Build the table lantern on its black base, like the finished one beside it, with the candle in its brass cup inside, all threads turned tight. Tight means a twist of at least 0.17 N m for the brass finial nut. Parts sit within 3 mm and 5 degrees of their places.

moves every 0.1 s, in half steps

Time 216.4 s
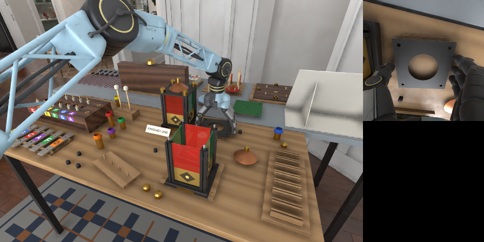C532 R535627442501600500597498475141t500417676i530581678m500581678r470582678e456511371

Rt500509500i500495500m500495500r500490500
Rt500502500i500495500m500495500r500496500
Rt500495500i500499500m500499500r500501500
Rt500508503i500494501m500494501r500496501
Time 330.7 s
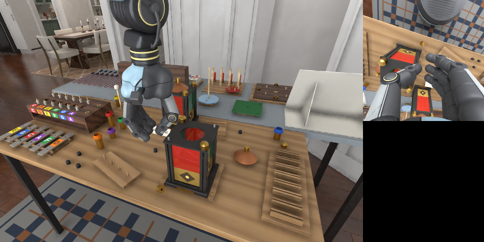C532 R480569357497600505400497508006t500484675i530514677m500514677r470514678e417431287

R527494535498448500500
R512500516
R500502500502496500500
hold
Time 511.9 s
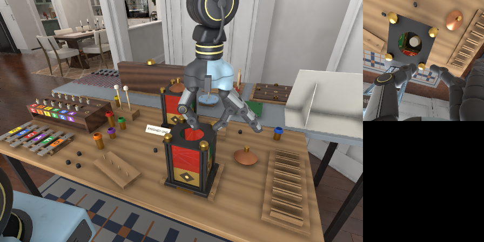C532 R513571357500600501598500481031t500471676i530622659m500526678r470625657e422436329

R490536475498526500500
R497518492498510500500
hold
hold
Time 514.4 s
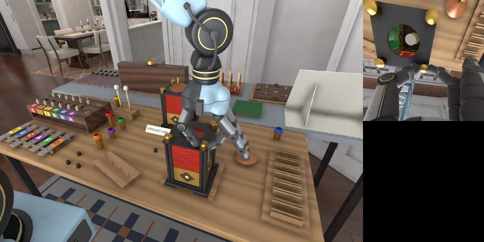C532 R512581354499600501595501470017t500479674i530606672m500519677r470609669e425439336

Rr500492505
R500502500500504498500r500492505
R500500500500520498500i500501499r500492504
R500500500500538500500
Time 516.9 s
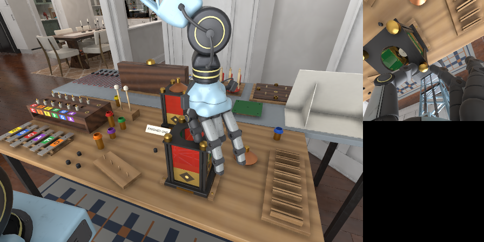C532 R512581354500600500552500415030t500472675i530607670m500526678r470599674e418445348

Ri500514490r500520488
Rt500500501i500513491r500519488
Ri500509493r500514490
Rt500500501i500505496m500501500r500508493
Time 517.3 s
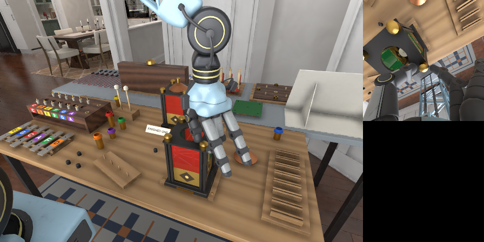C532 R512581354500600500552500415031t500472676i530622659m500526678r470622660e418445348

Ri500503497r500504496
R500500500r500502498
R500484500500498500500r500505496e487494492
R500458502500492500500e476486475
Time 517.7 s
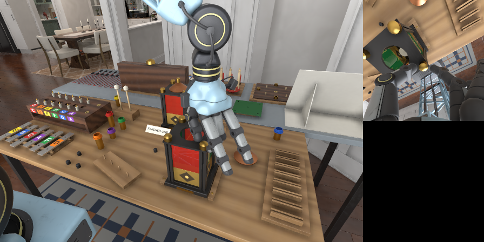C532 R512579354500600500553500415032t500472676i530624657m500527678r470623659e417445348

R503444510500470500500r500503497
R511450523500436500500
R517466536500410500500
R520480542500400500500
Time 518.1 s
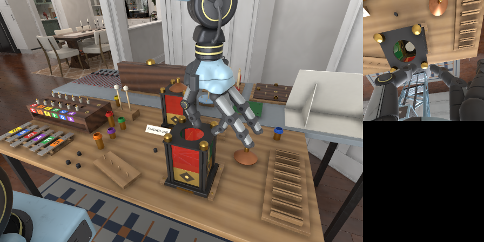C532 R514570358500600500580500441032t500472676i530624657m500527678r470624657e418440338

R518488542500398500500e534486469
R518494542502398500500e533492479
R516498542502396500500e532494483
R516502540502396500500e530496486
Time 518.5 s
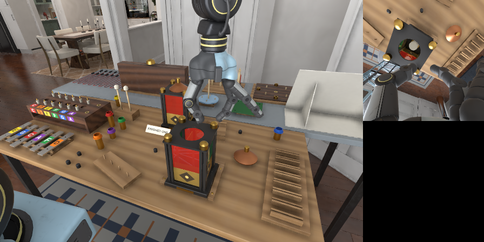C532 R518568367500600500599500517032t500472676i530624657m500527678r470625657e425438334

R517504538502398500500e531500492
R518508540502400498500e530502498
R518512540502404498500
R516518540502406500500
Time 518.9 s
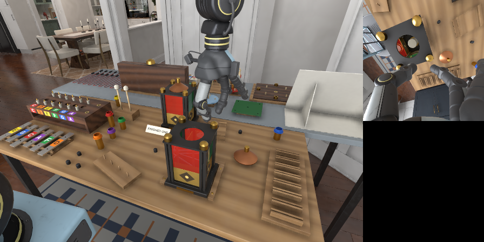C532 R521569375500600500565500576032t500472676i530624657m500527678r470625657e431439334

R515526534500418500500
R511530523500438500500
R504528512502460500500
R503516504502482500500
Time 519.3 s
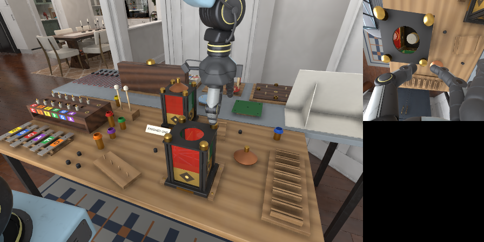C532 R523574380499600500532500595032t500472676i530624657m500527678r470625657e437441337

hold
R500502500
hold
hold
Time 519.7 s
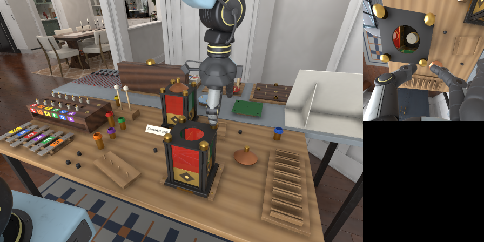C532 R523575380500600500530500595032t500472676i530624657m500527678r470625657e437441337

R498514498
R496528499
R498538498
R500534500
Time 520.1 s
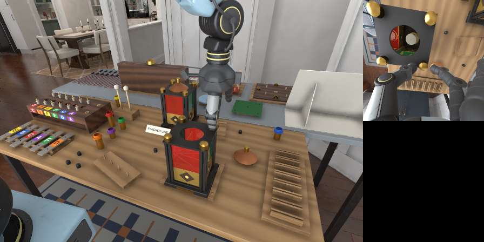C532 R523580380499600500530500595032t500472676i530624657m500527678r470625657e438442338

R500520500
hold
R498504500t500499500
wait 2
Rt500503500m500497500
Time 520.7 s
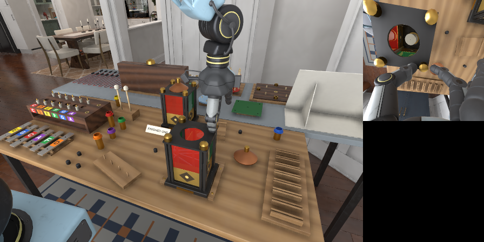C532 R522581380500600500530500595031t500472676i530624657m500527678r470625657e439443340

Rt500507500m500493500
Rt500510500m500490500
Rt500502499m500497499
Rt500508496i500496503m500486494r500496503
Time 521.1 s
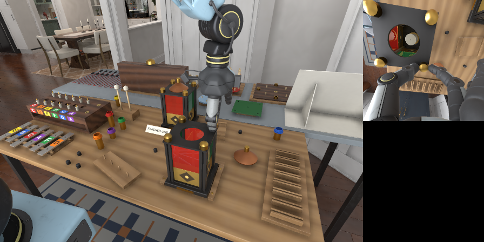C532 R522581380500600500530500595022t500477676i530624657m500522678r470624657e439443340

Rt500518492i500493506m500471486r500493506
Rt500525488i500492506m500462479r500492506
Rt500524489i500492506m500463480r500492506
Rt500525489i500492506m500462480r500492506
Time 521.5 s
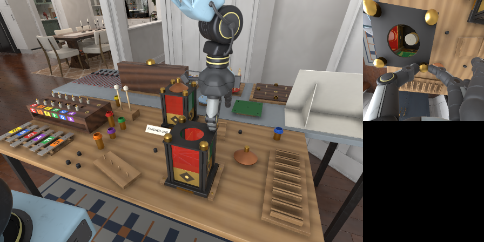C532 R522582380500600500530500595018t500478674i530615664m500520677r470615664e439443340

Ri500492505r500492505
Ri500492505r500492505
Ri500492505r500492505
Ri500492504r500492505
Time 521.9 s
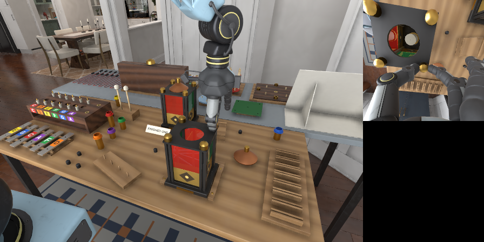C532 R522582380500600500530500595018t500479674i530606670m500520677r470606670e439443340

R500500500500502500500i500492504r500492505
R500500500500514500500i500493504r500491504
R500500500500530500500
R500498500500542500500i500496503r500496502e482504513
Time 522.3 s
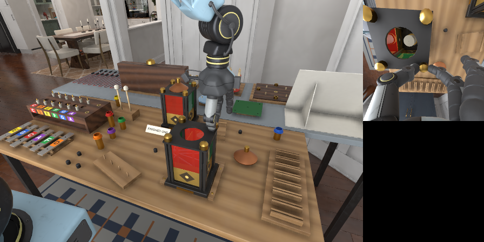C532 R522581380500600500542500591018t500479674i530597675m500520677r470595676e439443340

R500498500500544500500
R500498500500544500500
R500498500500542500500
R502500500500530500500
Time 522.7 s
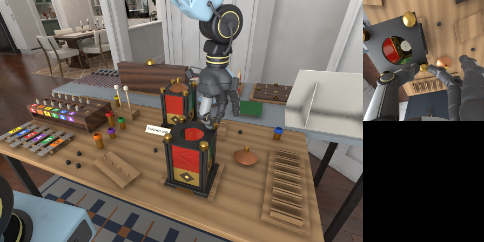C532 R522581380499600500566500575017t500479674i530595677m500520677r470595676e436445343

hold
hold
hold
R501506496t500521491i500500499m500466483
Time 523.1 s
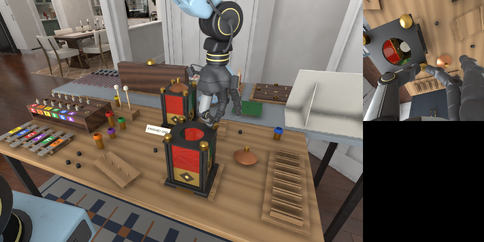C532 R522580380500600501569500573009t500482674i530595677m500514675r470595677e435444344

R500508500t500516493i500501499m500477490r500501499
Rt500513495i500503498m500482493r500504498
Rt500509497i500506497m500488496r500506497
Rt500505498i500508496m500493498r500508496
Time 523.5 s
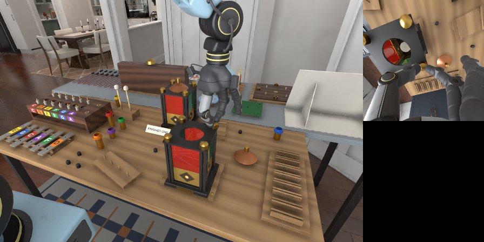C532 R522579380500600500569500572010t500481674i530599674m500514675r470599674e435445343

R500502500500500500500t500502499i500510495m500499500r500509495
Rt500500501i500510494m500502501r500511494
R500504500i500510494r500510494
Rt500502500i500508495m500500501r500508495
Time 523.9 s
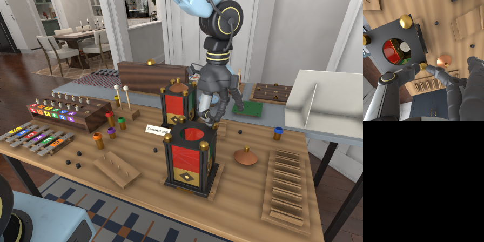C532 R522579380500600501569500572012t500480675i530611667m500516676r470611667e435444343

R500502500500500500500i500506496m500498500r500505496
Rr500504497
Rt500503500i500502498
Rm500498500
Ri500501499
Rt500501500m500499500
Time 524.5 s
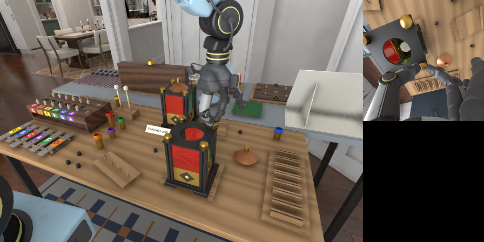C532 R522579380500600501569500572011t500481675i530616664m500516677r470616664e435444343

Rt500499500i500500501m500500499r500499500
Rm500501500
Rt500498500
Ri500499500m500502500r500501500
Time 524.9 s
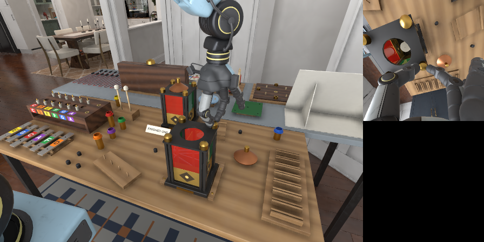C532 R522579380500600501569500572014t500479675i530616664m500517677r470615664e435444343

Rt500497500i500502498m500503500
Rt500493499i500504496m500507500r500502499
Rt500491500i500506496m500507501r500505496
Rt500494500m500506501r500506495
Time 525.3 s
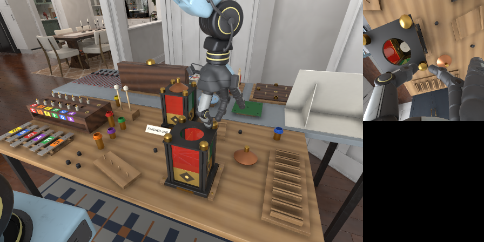C532 R522579380500600501569500572027t500472675i530616664m500523677r470619662e435444343

Rt500498501i500505496r500506495
Ri500507494
Rr500503498
R500508498i500503497
R499514496i500503497
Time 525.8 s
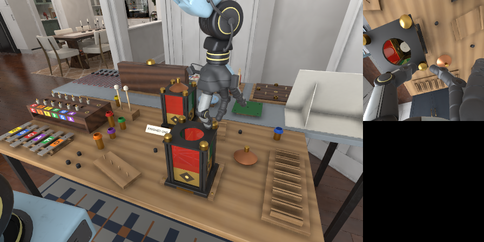C532 R522579380500600501569500572030t500472676i530622659m500525678r470624657e435444343

R501512496
R502504498i500504496m500501500r500502498
R502494498
R500486498
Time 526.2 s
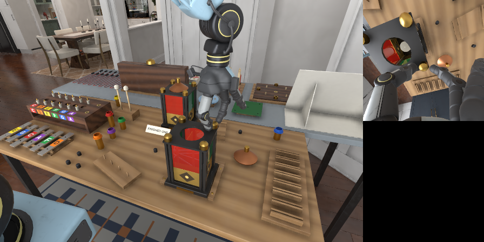C532 R523580379500600501569500572031t500472676i530622660m500526678r470623659e435444343

R500480500i500503497
R500476500500498500500
R500482500500478500500
R502490500500454500500i500503497
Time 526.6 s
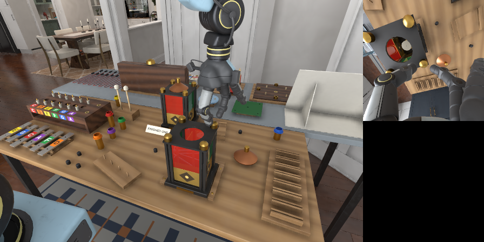C532 R523576379500600501566500576031t500472676i530621660m500526678r470623659e434443340

R502498500500440500500
R504498499500438498500
R500498500500456498500i500503497
R500500500500480500500
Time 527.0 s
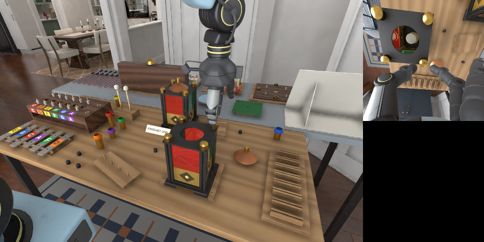C532 R523575379500600501532499595031t500472676i530620662m500526678r470623659e437441336

Ri500503497
Ri500503497
R500502500500500500500i500506494
R498506500i500507494
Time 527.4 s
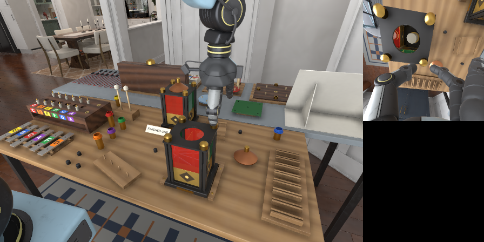C532 R523575379500600500530500595031t500472676i530618663m500526678r470623659e437441336

R498520502
R496532501i500505496
R498536500i500502498
R498528500i500501499
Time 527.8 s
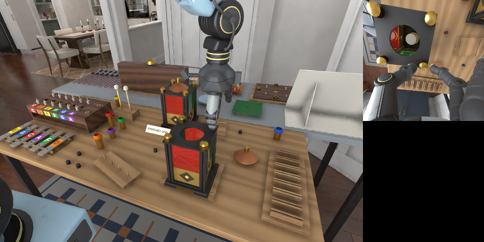C532 R522580380500600500530500595031t500472676i530624658m500526678r470623659e438443338

R500516500
hold
Rt500499500
hold
Rt500501500r500502498
Rt500504500m500496500
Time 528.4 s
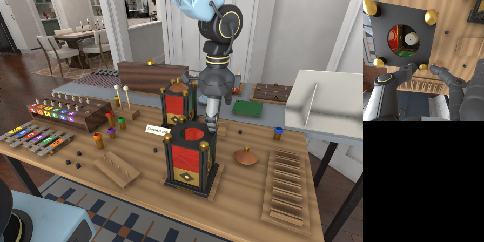C532 R522581380500600500530500595031t500472676i530624657m500526678r470623659e439443339

Rt500508500m500493500
Rt500511500m500490500
Rt500502500m500498500r500502498
Rt500509496i500497502m500485494r500500499
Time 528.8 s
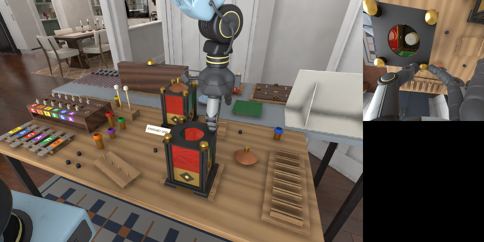C532 R522581380500600500530500595021t500477676i530624657m500522678r470622660e439443339

Rt500518491i500494505m500470485r500497503
Rt500525488i500493506m500462480r500494505
Ri500492506r500493505
Rt500525489i500492506m500462480r500492506
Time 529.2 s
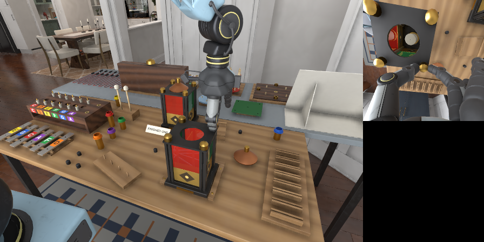C532 R522581380500600500530500595018t500479675i530615665m500520677r470614666e439443339

Ri500492506r500494504
Ri500492505r500493504
Ri500492505r500495503
Ri500492505r500494504
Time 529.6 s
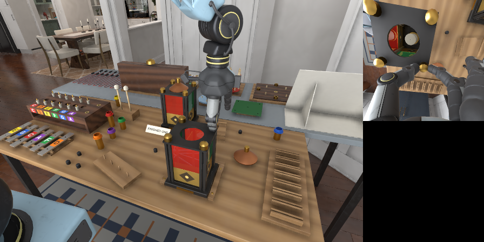C532 R522581380500600500530500595018t500479675i530607670m500520677r470607671e439443339

Ri500492505r500493504
Ri500494503r500496502
R500500502
Rr500498501
Ri500497501r500497501
hold
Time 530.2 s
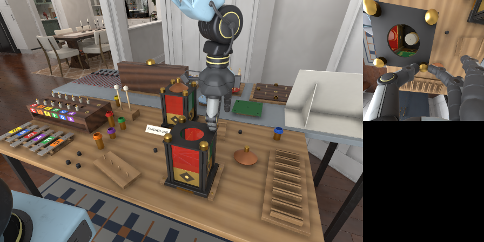C532 R522581380500600500530500595017t500478675i530596676m500519677r470598675e439443339

Ri500497501r500497501
Rr500496501
R500500502500510500500e491502505
R500500502500530500500e486504512
R500500502500550500500
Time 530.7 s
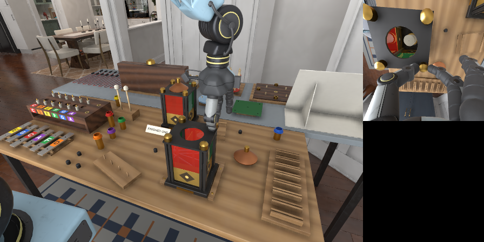C532 R522581380500600500542500591018t500478675i530595676m500519677r470594676e438444341

R500500502500560500500
R498500502500554500500
R498500502500532500500
hold
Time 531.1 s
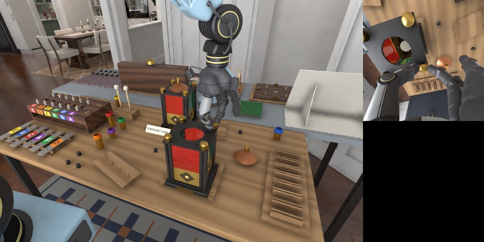C532 R522581380500600500566500575017t500478675i530595676m500519677r470594676e436445344

hold
R502502500500514500500
R502502500500528500500
R502502500500534500500
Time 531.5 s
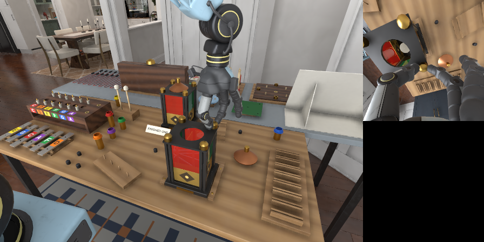C532 R522581380500600500574500567017t500478675i530595676m500519677r470594676e435445345

R500502500502532500500
R500504500500522500500
R498512498500510500500t500521491m500475489r500501500
Rt500516494i500503499m500480492r500503499
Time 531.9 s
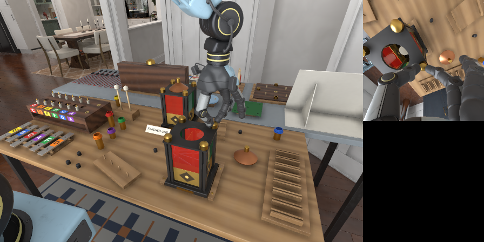C532 R523580380500600500582500558010t500481674i530595676m500514675r470594676e434445345

Rt500513495i500505498m500485495r500505498
Rt500509497i500507496m500490497r500507497
R500502500t500505498i500509495m500496499r500509495
Rt500501500i500510494m500501501r500510494
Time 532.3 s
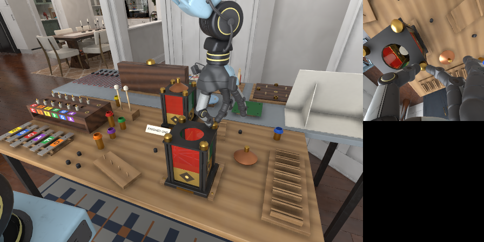C532 R523579380500600500582500558011t500481674i530604672m500515676r470604672e434445345

Ri500510494r500510494
R502506500i500509495r500509495
Ri500507496r500507496
R500502500t500503499i500504497m500498500r500504497
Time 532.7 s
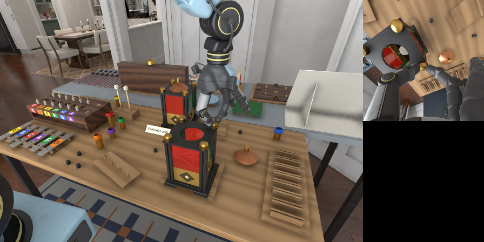C532 R523579380500600500582500558013t500480675i530615665m500516676r470615665e434445345

Rr500502498
hold
Ri500502499
R500502500r500501499
hold
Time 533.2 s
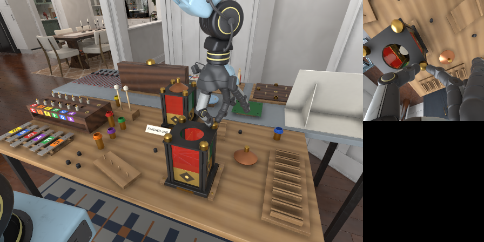C532 R523579380500600500582500558012t500480675i530617663m500516677r470616664e434445345

Ri500502498
hold
Rt500503500
Rt500501500i500501500m500499500
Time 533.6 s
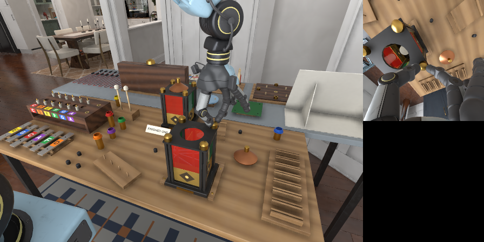C532 R523579380500600500582500558012t500481675i530619661m500516677r470616663e434445345

Rt500499500i500498502m500501500
hold
Rt500499500i500498502m500501500
Rt500499500m500501500
Rt500497500m500502500
Rt500493500i500502499m500506500r500501499
